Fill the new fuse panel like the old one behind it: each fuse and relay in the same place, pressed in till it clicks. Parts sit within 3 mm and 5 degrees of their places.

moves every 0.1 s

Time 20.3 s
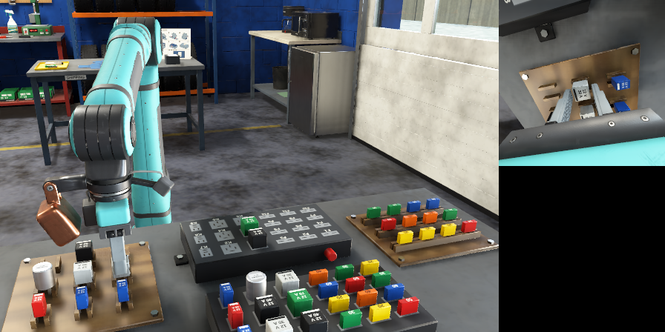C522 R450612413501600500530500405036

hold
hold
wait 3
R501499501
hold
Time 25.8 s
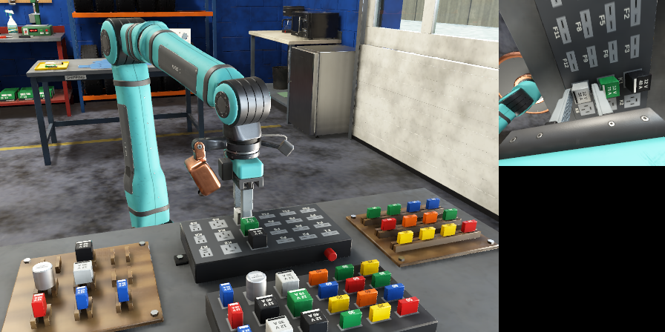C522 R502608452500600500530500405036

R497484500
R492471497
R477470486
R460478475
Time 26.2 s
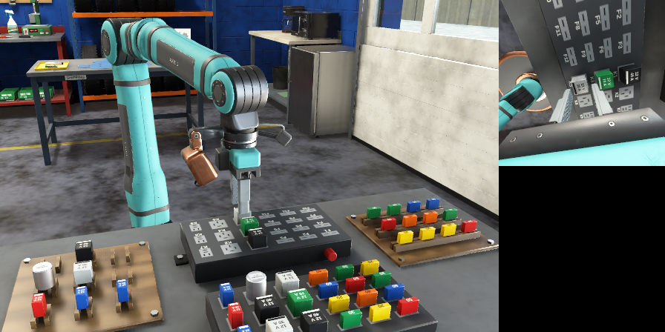C522 R500602450500600500530500405036

R448490466
R442497463
R441501462
R440502461
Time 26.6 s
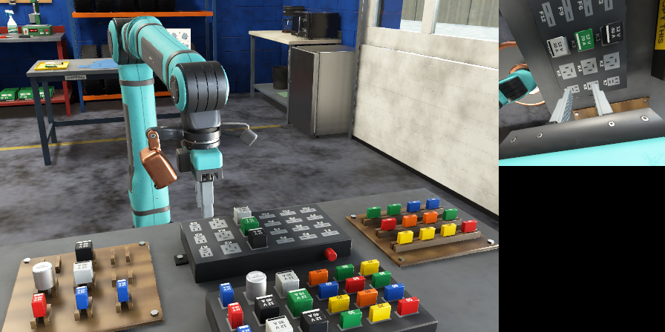C522 R482600439501600500530500405036

R440503461
R440503461
R440503461
R440503461
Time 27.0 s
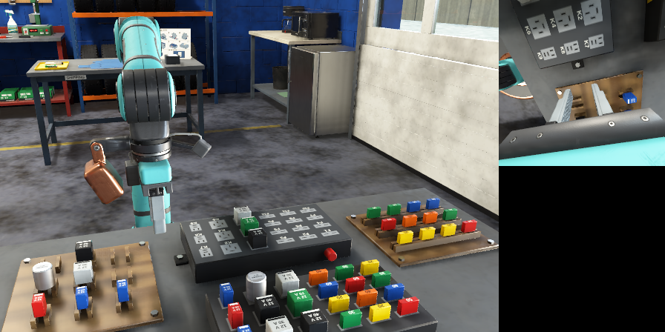C522 R462601426501600500530500405036

R440505461
R441506462
R448515467
R458523473
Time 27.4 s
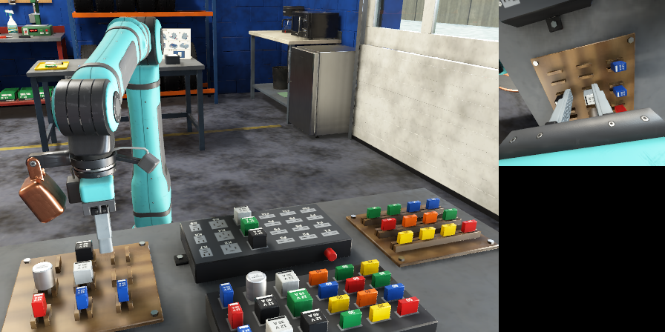C522 R445602414501600500530500405036

R474529483
R487528492
R496519498
R499509501
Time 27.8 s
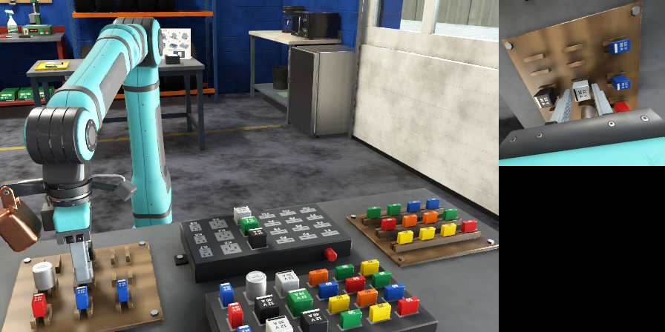C522 R436612408500600500530500405036

hold
hold
hold
R500499501500500500463
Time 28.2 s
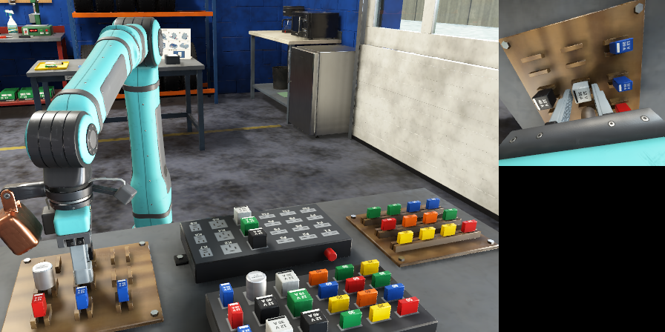C522 R436613409500600500530500405036

hold
hold
hold
R500491501
R500476501
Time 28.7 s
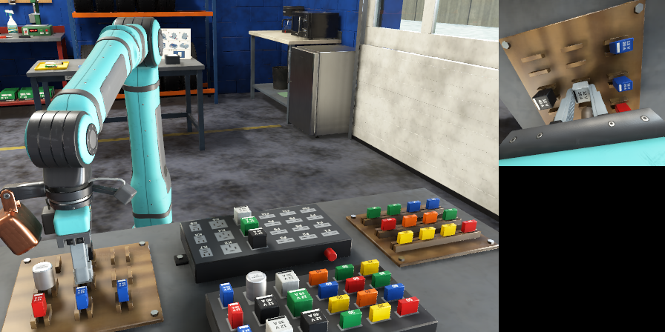C522 R436613409500600500530500405026

R510465503
R526461508
R544468513
R557477517
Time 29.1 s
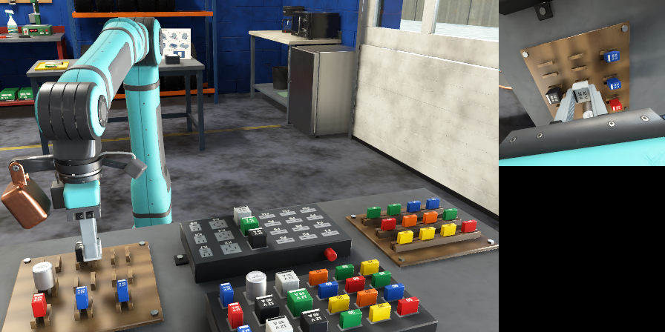C522 R443601410500600500530500405026

R564486519
R567490520
R568492521
R568492521
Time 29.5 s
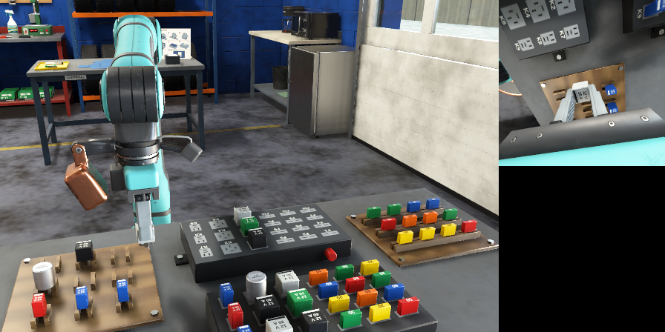C522 R462598415499600500530500405026

R568493521
R568494520
R563501519
R555511516
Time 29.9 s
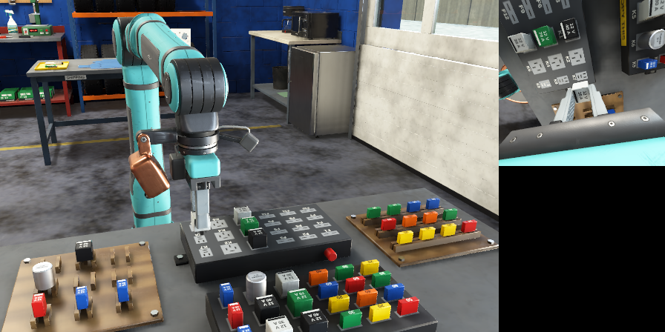C522 R487596422499600500530500405026

R539521512
R522526507
R509523504
R502514502
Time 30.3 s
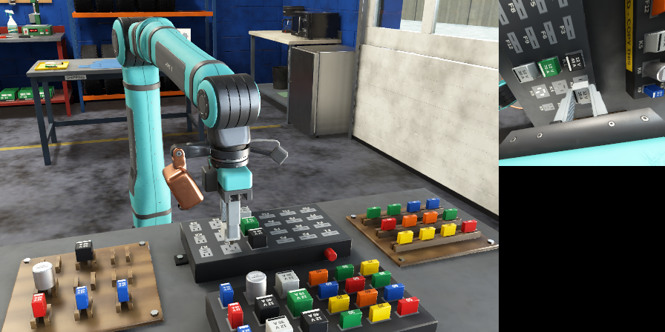C522 R497603425500600500530500405026

hold
hold
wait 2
R499499500
R499500500
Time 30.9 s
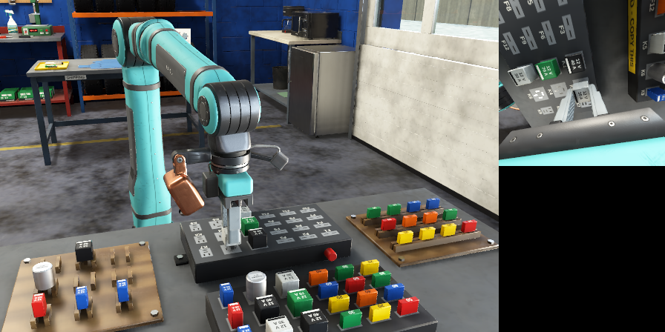C522 R497605425500600500530500405026

R499502500
R499505501
R500509501
R500513501
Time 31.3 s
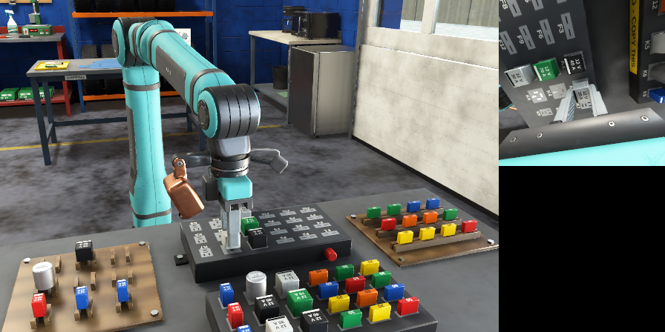C522 R497607425500600500530500405027

R500517501
R500520500
R500520500
R500514500
R500507500
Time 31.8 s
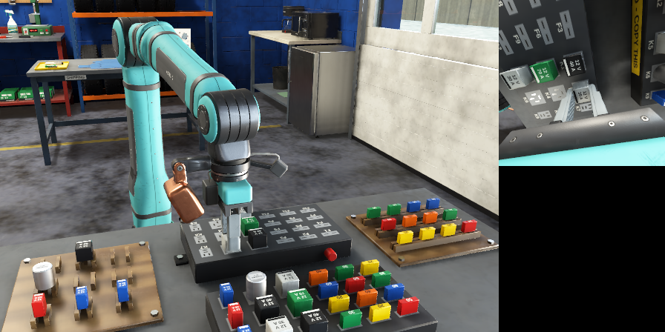C522 R497609425500600500530500405026

R500499500
R500497500
hold
hold
hold
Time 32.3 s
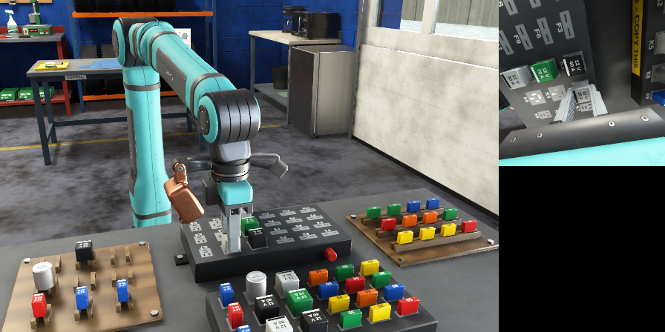C522 R497609425500600501530501405026

R500498501499501500510
R500499500
hold
R499497501
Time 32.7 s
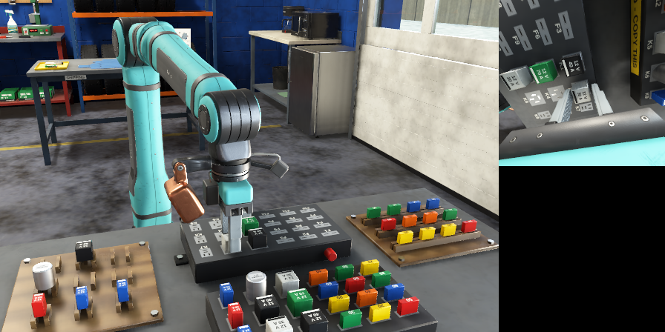C522 R497608425500600500529500404036

R497484501
R491471501
R472470501
R452478501
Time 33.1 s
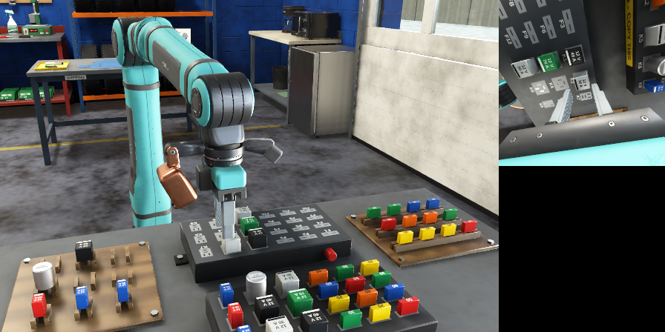C522 R494602425500600500529500404036

R437490501
R432497501
R430502500
R430503500
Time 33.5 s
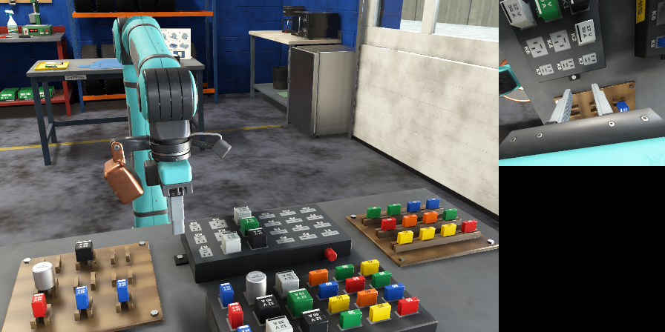C522 R470600425501600500529500404036

R429504500
R429503501
R429504501
R431507501
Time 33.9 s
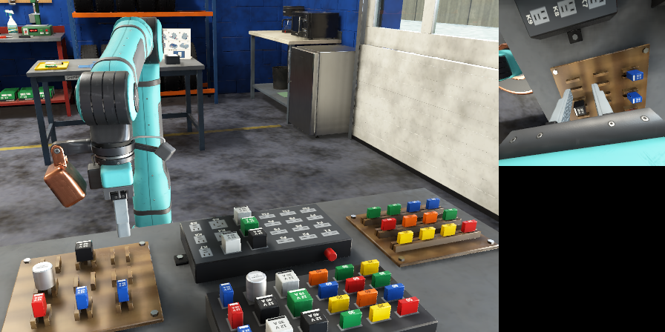C522 R450601425501600500529500404036

R440515500
R451523501
R469529501
R484528501
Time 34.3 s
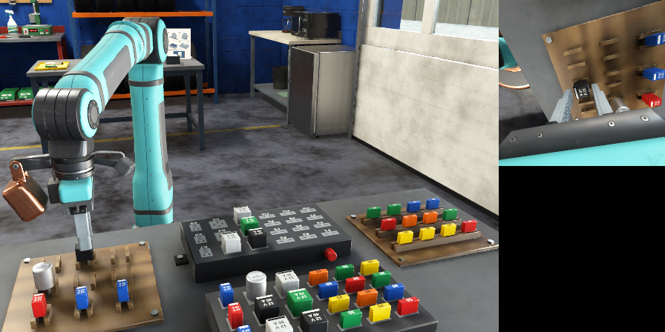C522 R432609425501600500529500404036

R495519501
hold
R500502501
hold
hold
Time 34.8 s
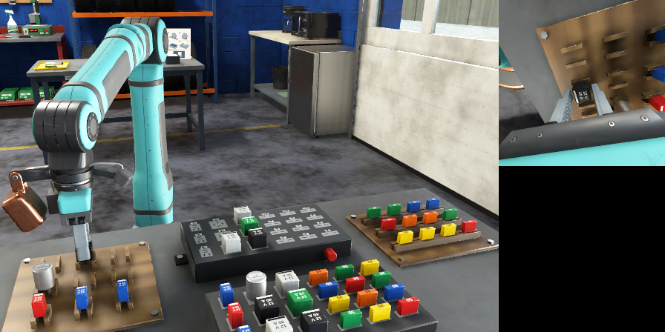C522 R431613425500600500529500404036

R500499501500499500463
hold
hold
hold
R500491501
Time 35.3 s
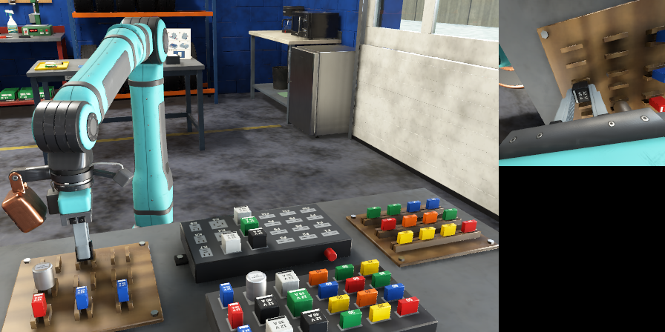C522 R431613425500600500530500405027

R500477501
R510465502
R527461506
R545467510
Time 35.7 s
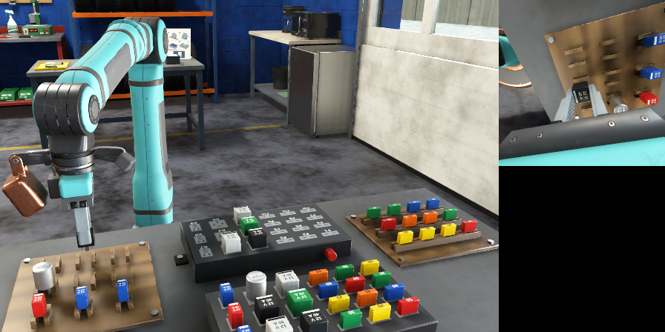C522 R434604426500600500530500405026

R558476512
R565485514
R569490514
R570493514
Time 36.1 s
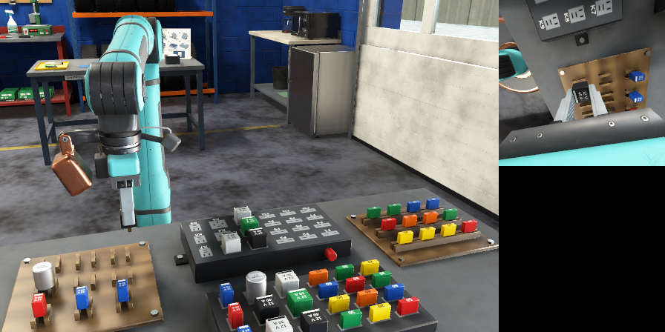C522 R451598429499600500530500405026

R570493514
R569494514
R570494515
R565500514
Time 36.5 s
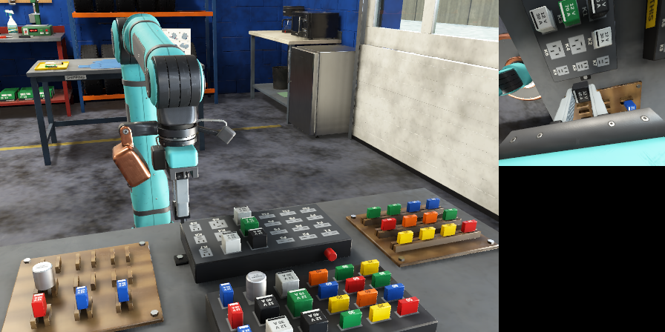C522 R477596434499600500530500405026

R557511512
R541521509
R523527505
R509523502
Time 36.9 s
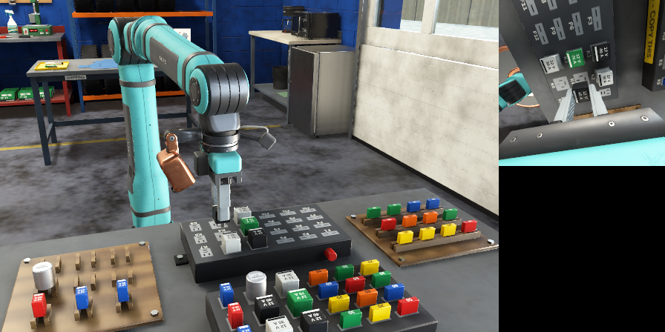C522 R493601437500600500530500405026

R502514501
hold
hold
hold
R499502501
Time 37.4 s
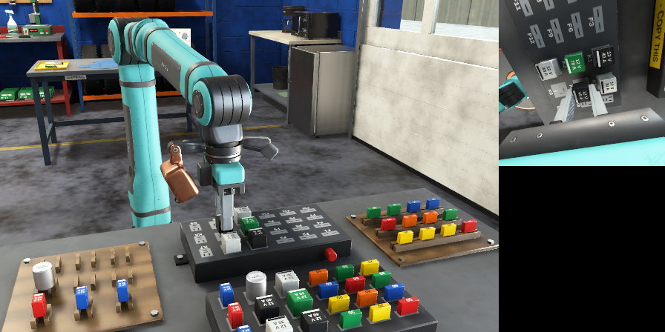C522 R494605437500600500530500405026

R499505501
R499510500
R500513500
R500516501
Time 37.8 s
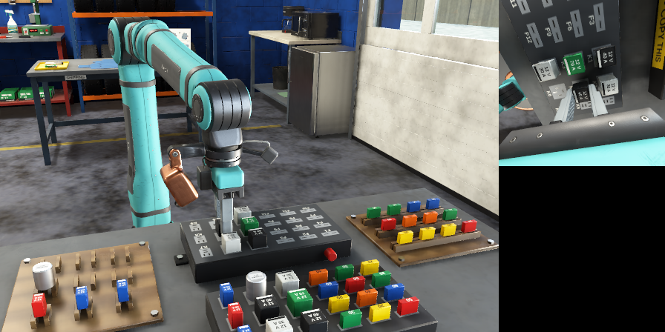C522 R493607437500600500530500405026

R500520501
R500519501
R500514501
R500506501
R500498501
R500496501
hold
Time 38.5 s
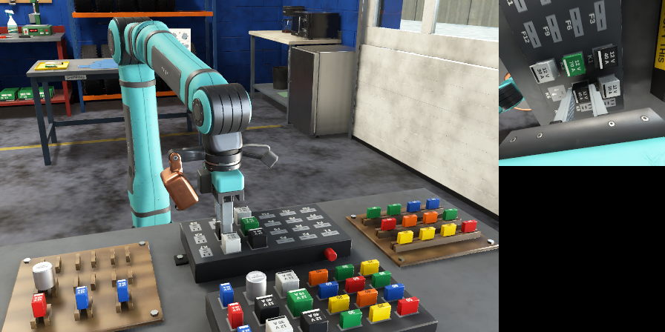C522 R493608437500600500530500405027

hold
hold
R500497501500500500511
R500498501
hold
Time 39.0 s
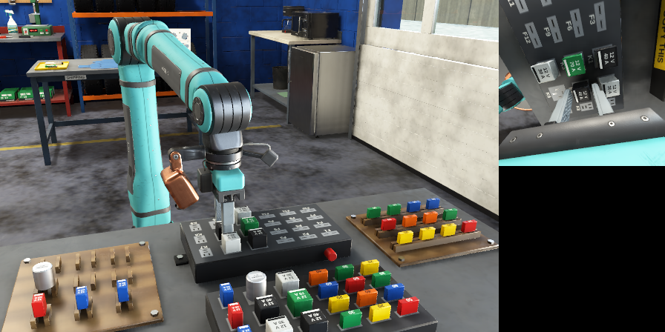C522 R494608437500600500530500405038

R499498500
R497485499
R491472497
R474470489
